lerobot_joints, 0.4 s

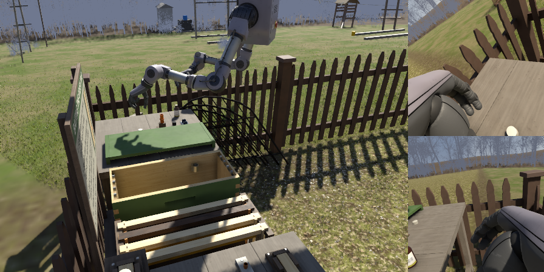R joints 10 -6 89 48 -71 -14, 500 -35 128, -19 68 -71, 92 37 11, 48, tips 15 15 124, 23 79 125, 5 78 125, -11 40 66, -27 37 60. L joints 9 30 92 23 -65 12, 533 471 166, 0 0 -100, -99 -17 0, 40, tips 15 -19 124, 23 -74 125, 5 -74 125, -11 -40 67, -27 -37 59. Torso joints 606. Base. Camera -327 1779 783, 31 -83 -47, -94 -34 -1
{"right_j1.pos": 9.6, "right_j2.pos": -6.4, "right_j3.pos": 89.4, "right_j4.pos": 47.6, "right_j5.pos": -71.4, "right_j6.pos": -13.7, "right_grip.pos": 50, "right_thumb_x.pos": 15.2, "right_thumb_y.pos": 15.3, "right_thumb_z.pos": 124.0, "right_index_x.pos": 23.4, "right_index_y.pos": 78.9, "right_index_z.pos": 125.0, "right_middle_x.pos": 5.0, "right_middle_y.pos": 78.1, "right_middle_z.pos": 125.0, "right_ring_x.pos": -11.3, "right_ring_y.pos": 40.2, "right_ring_z.pos": 66.2, "right_little_x.pos": -27.0, "right_little_y.pos": 37.5, "right_little_z.pos": 59.5, "left_j1.pos": 9.5, "left_j2.pos": 29.9, "left_j3.pos": 92.0, "left_j4.pos": 22.9, "left_j5.pos": -65.0, "left_j6.pos": 11.6, "left_grip.pos": 42, "left_thumb_x.pos": 15.4, "left_thumb_y.pos": -19.0, "left_thumb_z.pos": 124.2, "left_index_x.pos": 22.9, "left_index_y.pos": -74.2, "left_index_z.pos": 125.0, "left_middle_x.pos": 5.0, "left_middle_y.pos": -74.5, "left_middle_z.pos": 124.9, "left_ring_x.pos": -11.3, "left_ring_y.pos": -40.1, "left_ring_z.pos": 66.5, "left_little_x.pos": -27.0, "left_little_y.pos": -37.5, "left_little_z.pos": 59.0, "t1.pos": 605.6, "forward.pos": 0.0, "left.pos": 0.0, "turn_left.pos": 0.0}

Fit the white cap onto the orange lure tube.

{"right_j1.pos": 9.7, "right_j2.pos": -6.5, "right_j3.pos": 89.2, "right_j4.pos": 47.5, "right_j5.pos": -71.4, "right_j6.pos": -13.8, "right_grip.pos": 50, "right_thumb_x.pos": 15.3, "right_thumb_y.pos": 14.7, "right_thumb_z.pos": 124.1, "right_index_x.pos": 23.5, "right_index_y.pos": 78.7, "right_index_z.pos": 124.8, "right_middle_x.pos": 5.0, "right_middle_y.pos": 78.5, "right_middle_z.pos": 124.9, "right_ring_x.pos": -11.4, "right_ring_y.pos": 40.3, "right_ring_z.pos": 66.1, "right_little_x.pos": -27.3, "right_little_y.pos": 37.4, "right_little_z.pos": 59.8, "left_j1.pos": 9.5, "left_j2.pos": 30.0, "left_j3.pos": 91.9, "left_j4.pos": 23.0, "left_j5.pos": -64.9, "left_j6.pos": 11.6, "left_grip.pos": 42, "left_thumb_x.pos": 15.4, "left_thumb_y.pos": -19.0, "left_thumb_z.pos": 124.1, "left_index_x.pos": 22.8, "left_index_y.pos": -74.3, "left_index_z.pos": 125.0, "left_middle_x.pos": 5.0, "left_middle_y.pos": -74.5, "left_middle_z.pos": 124.9, "left_ring_x.pos": -11.3, "left_ring_y.pos": -40.2, "left_ring_z.pos": 66.6, "left_little_x.pos": -27.3, "left_little_y.pos": -37.5, "left_little_z.pos": 58.7, "t1.pos": 605.6, "forward.pos": 8.3, "left.pos": 10.4, "turn_left.pos": -1.6}
